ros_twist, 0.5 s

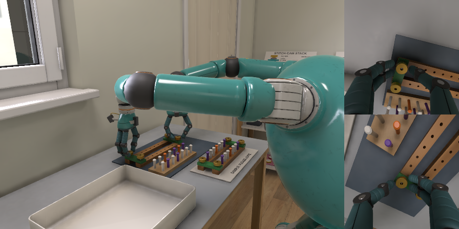R 535 -4 56, 0 -1 -100, 83 55 0, 29, tips 0 -24 145, 12 22 146, -12 23 146. L 603 223 54, 0 1 -100, 16 -99 -1, 29, tips 0 24 145, 12 -23 146, -12 -23 147. Base. Camera -55 900 445, 54 -80 -27, -83 -56 -2

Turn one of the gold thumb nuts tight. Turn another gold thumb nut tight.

right_twist: {linear: {x: 0.004, y: -0.002, z: 0.000}, angular: {x: -0.01, y: 0.01, z: 2.04}}
right_gripper: {position: 0.030}
right_thumb: {thumb_x: 0.000, thumb_y: 0.000, thumb_z: 0.000}
right_index: {index_x: 0.000, index_y: 0.000, index_z: 0.000}
right_middle: {middle_x: 0.000, middle_y: 0.000, middle_z: 0.000}
left_twist: {linear: {x: 0.003, y: 0.002, z: 0.000}, angular: {x: -0.01, y: -0.02, z: 2.02}}
left_gripper: {position: 0.029}
left_thumb: {thumb_x: 0.000, thumb_y: 0.000, thumb_z: 0.000}
left_index: {index_x: 0.000, index_y: 0.000, index_z: 0.000}
left_middle: {middle_x: 0.000, middle_y: 0.000, middle_z: 0.000}
cmd_vel: {linear: {x: 0.000, y: 0.000}, angular: {z: 0.000}}
